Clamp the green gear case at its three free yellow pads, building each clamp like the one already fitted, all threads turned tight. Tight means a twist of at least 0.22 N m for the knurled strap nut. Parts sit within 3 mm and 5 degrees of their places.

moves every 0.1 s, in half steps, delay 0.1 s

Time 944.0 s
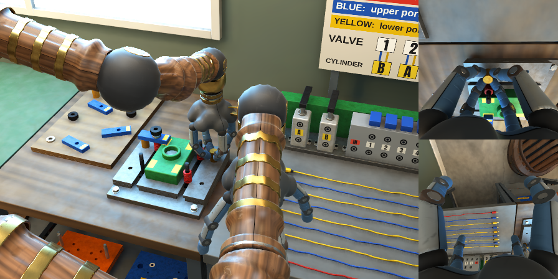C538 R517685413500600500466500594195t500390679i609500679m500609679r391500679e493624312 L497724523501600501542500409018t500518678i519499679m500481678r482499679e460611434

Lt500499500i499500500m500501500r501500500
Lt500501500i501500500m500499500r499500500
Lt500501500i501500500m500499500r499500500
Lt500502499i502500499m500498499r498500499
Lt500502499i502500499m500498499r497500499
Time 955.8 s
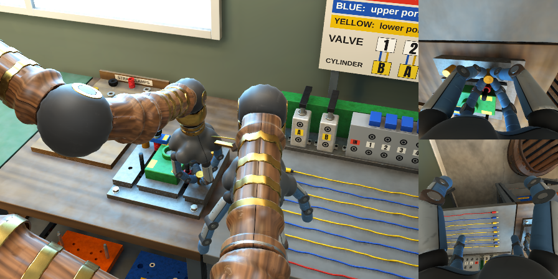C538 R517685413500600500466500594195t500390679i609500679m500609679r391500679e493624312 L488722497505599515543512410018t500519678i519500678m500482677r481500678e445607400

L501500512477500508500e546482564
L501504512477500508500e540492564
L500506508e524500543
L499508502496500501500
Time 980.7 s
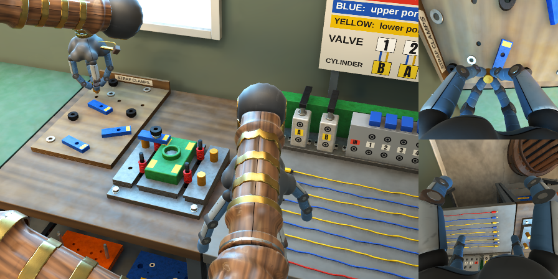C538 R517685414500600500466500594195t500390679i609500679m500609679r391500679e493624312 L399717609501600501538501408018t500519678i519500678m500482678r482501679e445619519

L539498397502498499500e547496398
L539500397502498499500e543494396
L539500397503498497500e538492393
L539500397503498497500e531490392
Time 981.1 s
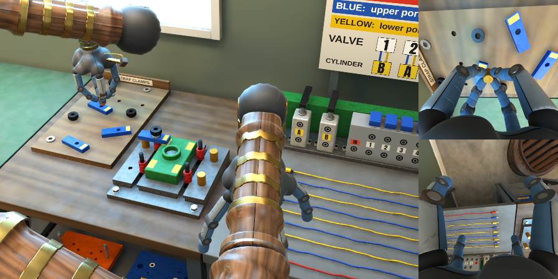C538 R517685413500600500466500594195t500390679i609500679m500609679r391500679e493624312 L408716587501600505540504408018t500519678i519500678m500482678r482501679e456618496

L537500397504498499500e526484389
L537498399504498499500
L539500399503498497500i479502487
L537500397503500497500e508478384
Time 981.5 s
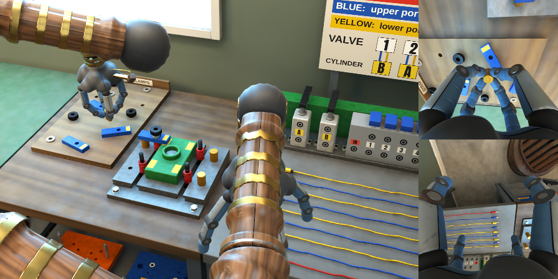C538 R517685413500600500466500594195t500390679i609500679m500609679r391500679e493624312 L417716564503600509541507409018t500519678i519500678m500482678r482501679e462615471

L537500399504498499500e503470385
L539500399504498499500e494468386
L539500399503498497500e488466385
L537502399e483464389
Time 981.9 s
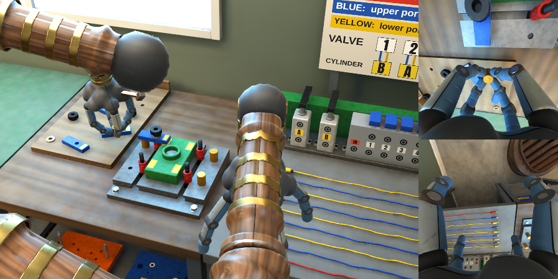C538 R517685413500600500466500594195t500390679i609500679m500609679r391500679e493624312 L426716542504599513543510410018t500519678i519500678m500482678r482501679e463609445

L536502403502500499500e478460394
L531506415502500499500e476466409
L527510429e479472427
L517512454499500498500e486482456
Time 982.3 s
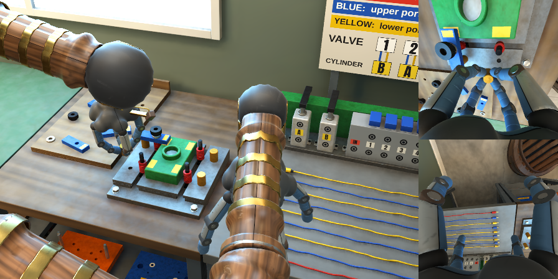C538 R517685413500600500466500594195t500390679i609500679m500609679r391500679e493624312 L435717521505599516543512411018t500519678i519500678m500482678r482501679e458602421

L508512477e493494481
Le498500494
L498502501
hold
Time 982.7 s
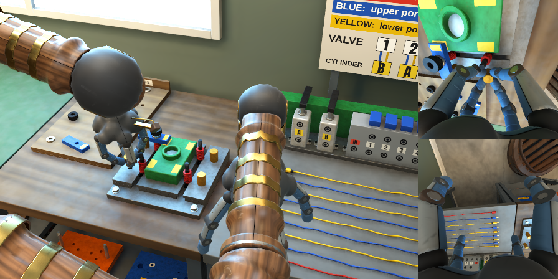C538 R517685413500600500466500594195t500390679i609500679m500609679r391500679e493624313 L437720514506599516543512411018t500519678i519500678m500482678r482501679e456601415

L496500501500500500500
hold
L495504503
L494510508502500499500
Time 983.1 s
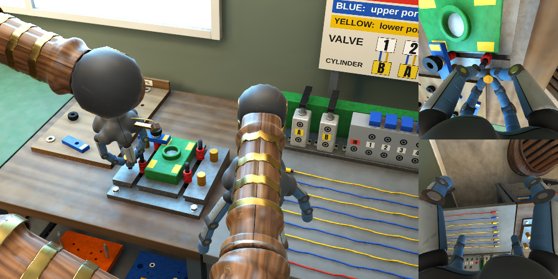C538 R517685413500600500466500594195t500390679i609500679m500609679r391500679e493624312 L437720514506599516543512411018t500519678i519500678m500482678r482501679e456601415

L494512508
L497508503
L496504499
L495502497498500499500i480502489m501520488
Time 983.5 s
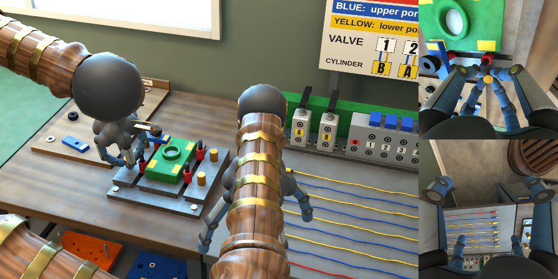C538 R517685413500600500466500594195t500390679i609500679m500609679r391500679e493624312 L437722515506598517543513411018t500519678i519500678m500482678r482501679e455603415

L498502501490500503500
L500500508483500507500
L501500512477500508500
L501504512477500508500e532480574
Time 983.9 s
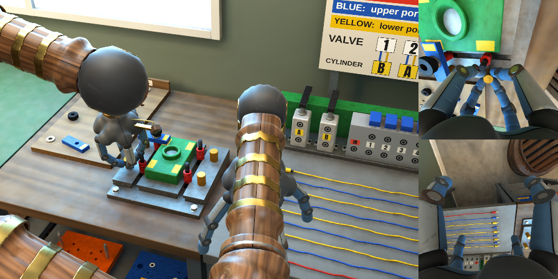C538 R517685413500600500466500594195t500390679i609500679m500609679r391500679e493624312 L437723515504599511543508410018t500519678i519500678m500482678r482501679e458602421

L500508508
L499508502496500501500
L496506501
hold
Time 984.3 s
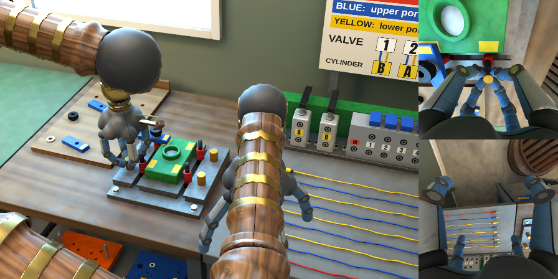C538 R517685413500600500466500594195t500390679i609500679m500609679r391500679e493624312 L437724517500600500543500410018t500519678i519500678m501482678r482501678e462600431

hold
hold
Lt500505499i504500500m500496500r496500500
hold
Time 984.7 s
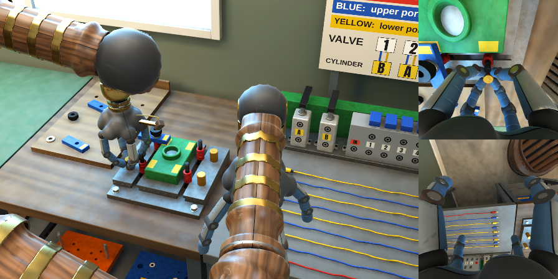C538 R517685413500600500466500594195t500390679i609500679m500609679r391500679e493624312 L437724517500600500543500410018t500519678i519500678m501482678r482501678e462600431

Lt500506499i504500500m500496500r496500500
L498500501t500506500i504500500m500496500r496500500
Lt500506500i504500500m500496500r496500500
Lt500506499i504500500m500496500r495499500
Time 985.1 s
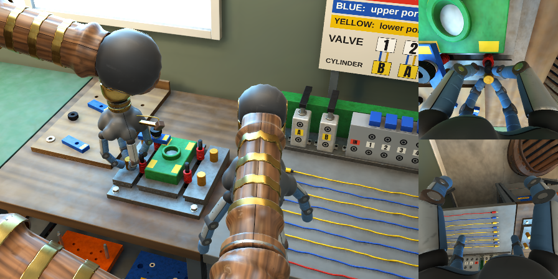C538 R517685413500600500466500594195t500390679i609500679m500609679r391500679e493624312 L437725517500600500543500410029t500526677i524500678m501478678r478501678e462601431

Lt500507500m500496500r496499501
Lt500509501i501500501m500496500
Lt500510502m500496500
Lt500510501m500496499
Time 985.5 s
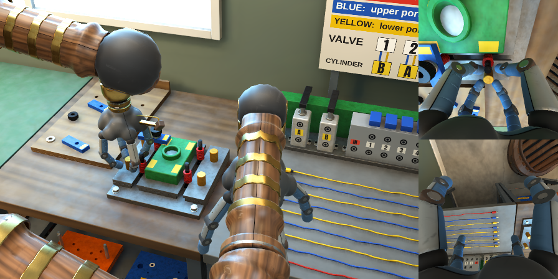C538 R517685413500600500466500594195t500390679i609500679m500609679r391500679e493624312 L437724517500600500543500410043t500536677i527501678m501473678r473500679e462601431

Lt500510501m499496500
Lt500510501m499496500
Lt500511501m500496500
Lt500509500m500496499
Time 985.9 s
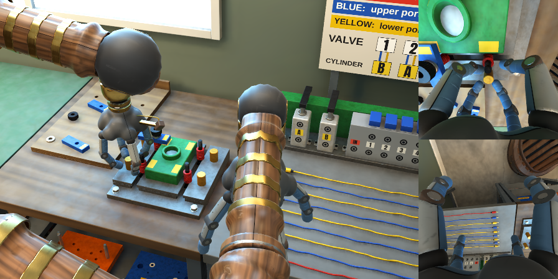C538 R517685413500600500466500594195t500390679i609500679m500609679r391500679e493624312 L437725517500600500543500410061t500549679i527501679m500469678r473500679e462601431

L496502501t500505500m500496500
L495502503m500495500
Lm500494501
Lm500494501
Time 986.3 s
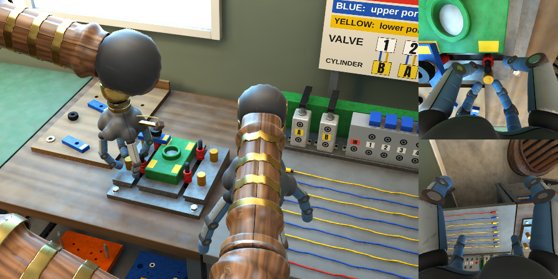C538 R517685413500600500466500594195t500390679i609500679m500609679r391500679e493624312 L437725517500600500543500410074t500557679i527501679m500464677r473500679e462601431

Lm500494501
Lm500494501
L498492501m500494501
L498480501m500494501
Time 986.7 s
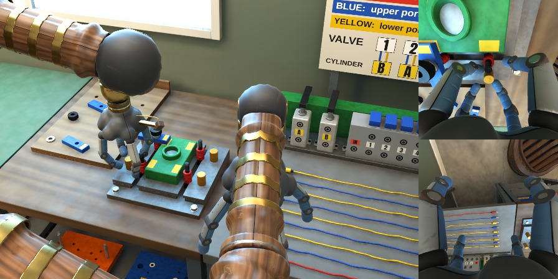C538 R517685413500600500466500594195t500390679i609500679m500609679r391500679e493624312 L437725517500600500543500410081t500557679i527501679m500457678r473500679e462601431

L495456505m500494500
L492430510500498500500m500494500
L483434531500496500500m500494500
L470464566500492500500m500494500e520488569
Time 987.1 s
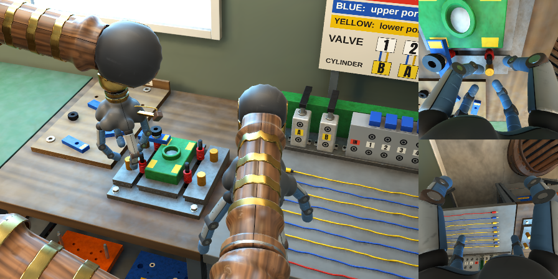C538 R517685413500600500466500594195t500390679i609500679m500609679r391500679e493624312 L436715518500600501544501410088t500557679i527501679m500450679r473500679e463595430

L460492591500488500500m500495500
L458508600498486501500
L456514599500484500500
L455516597500482500500e502532609
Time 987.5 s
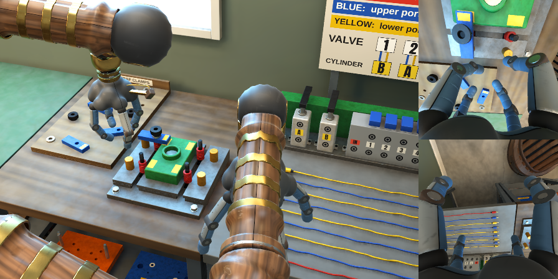C538 R517685413500600500466500594195t500390679i609500679m500609679r391500679e493624312 L429712535500600500551500414095t500557679i527501679m500443679r473500679e466597449

L457514594502482499500e498522608
L457514594502482499500
L457514596502482499500
L457516596502482499500
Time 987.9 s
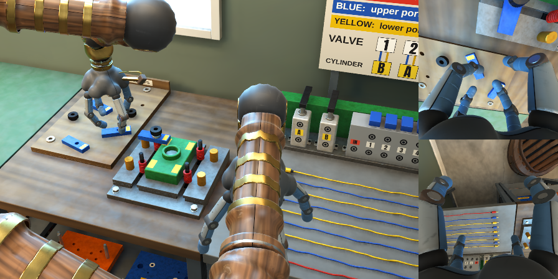C538 R517685413500600500466500594195t500390679i609500679m500609679r391500679e493624312 L420715556500600500562500421095t500557679i527501679m500443679r473500679e466602473

L457516594502484499500e475522600
L457514594502484499500e471514601
L459514594502484499500
L459514594502484499500
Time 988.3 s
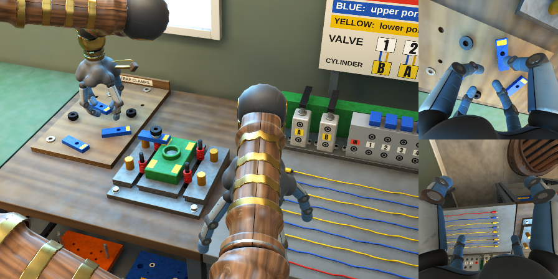C538 R517685413500600500466500594195t500390679i609500679m500609679r391500679e493624312 L411719577500600500572500430095t500557679i527501679m500443679r473500679e460607495

L461514587502488499500e460516583
L466514573502490499500
L475512554502494499500
L485512529
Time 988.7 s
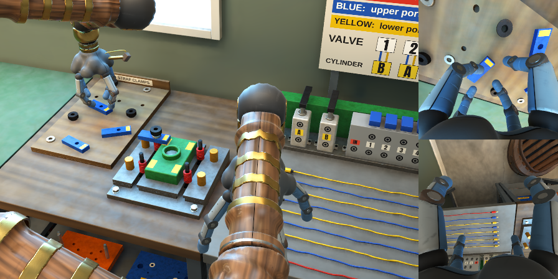C538 R517685414500600500466500594195t500390679i609500679m500609679r391500679e493624312 L402722596500600500578500438095t500557679i527501679m500443679r473500679e451611514

L493508512502498499500
L499502502
L499498498502500499500
hold
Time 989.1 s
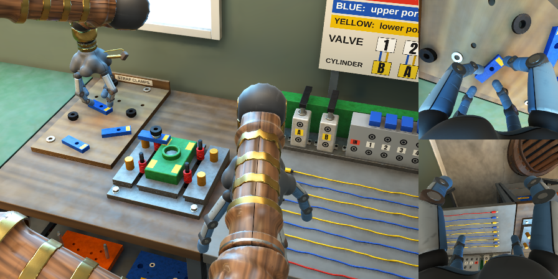C538 R517685414500600500466500594195t500390679i609500679m500609679r391500679e493624312 L400725601500600500579500439095t500557679i527501679m500443679r473500679e448613518

hold
hold
hold
L501496496
hold
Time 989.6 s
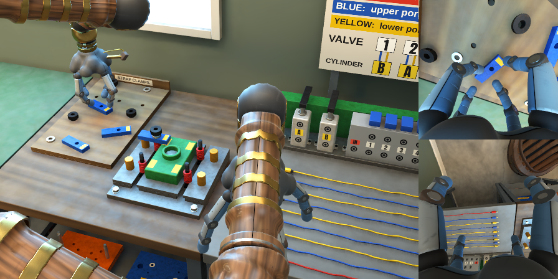C538 R517685414500600500466500594195t500390679i609500679m500609679r391500679e493624312 L400725600500600500579500439095t500557679i527501679m500443679r473500679e448613518

hold
hold
L501508498
L501518496
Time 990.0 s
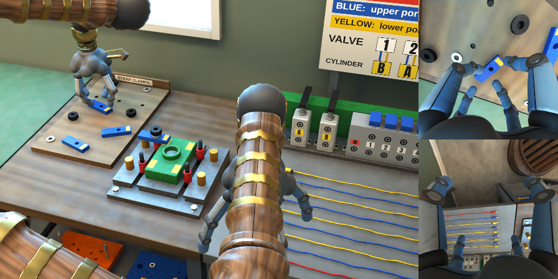C538 R517685414500600500466500594195t500390679i609500679m500609679r391500679e493624312 L401725600500600500579500439095t500557679i527501679m500443679r473500679e449613517

L501524496500502500500
L499526496
L497522497
L498514499
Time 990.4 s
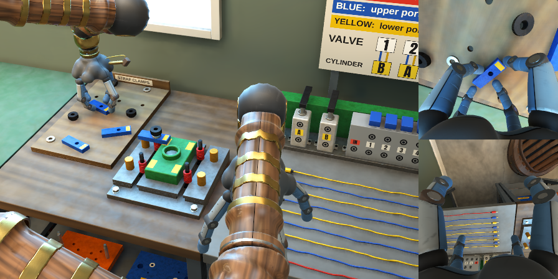C538 R517685414500600500466500594195t500390679i609500679m500609679r391500679e493624312 L401730600500600500579500438095t500557679i527501679m500443679r473500679e447616517

L499504498
L499500498
Li500499500e501496502
hold
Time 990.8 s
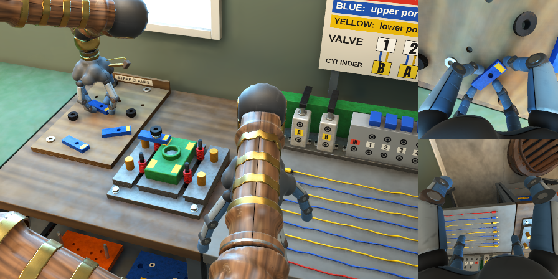C538 R517685414500600500466500594195t500390679i609500679m500609679r391500679e493624312 L401732600500600500579500438095t500557679i527500679m500443679r473500679e447617517

hold
Lt500497500i497500500m500503500r503500500
Lt500495500i495500500m500505500r505500500
Lt500495500i495500500m500505500r505500500
Lt500499500i495500500m500501500r505500500
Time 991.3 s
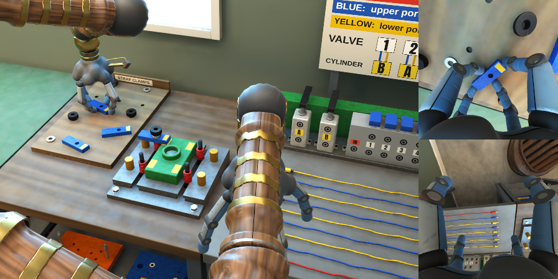C538 R517685414500600500466500594195t500390679i609500679m500609679r391500679e493624312 L401732600500600500579500438091t500555679i525500679m500445679r475500679e447617517

Lt500497499i496500498m500504499r504500498
Lt500490497i488500493m500513496r512500493
Lt500484496i480500489m500522494r519500489
Lt500483495i478500488m500524493r521500488
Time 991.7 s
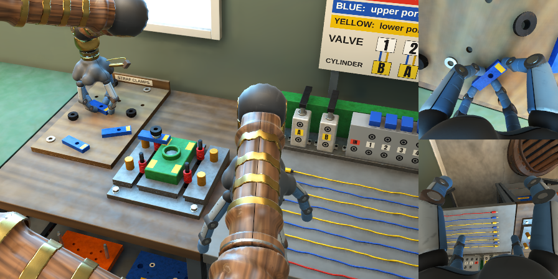C538 R517685414500600500466500594195t500390679i609500679m500609679r391500679e493624312 L401732600500600500579500438087t500553679i522500679m500446678r478500678e447617517

Li479500488
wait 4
L498496499
L499484496
L503466495
L518440483500506500500
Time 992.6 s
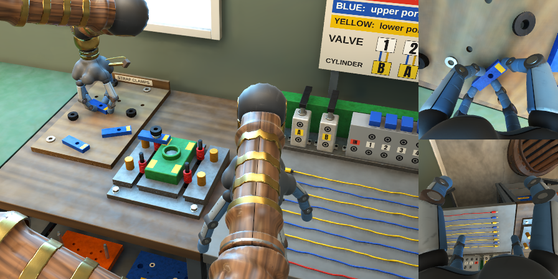C538 R517685414500600500466500594195t500390679i609500679m500609679r391500679e493624312 L401730600500600500579500438086t500553679i522500678m500447678r478500678e447616517

L536424465500516500500e538456457
L555432448500534500500e543462437
L568452436500552500500e542478418
L577468432500566500500e537492407
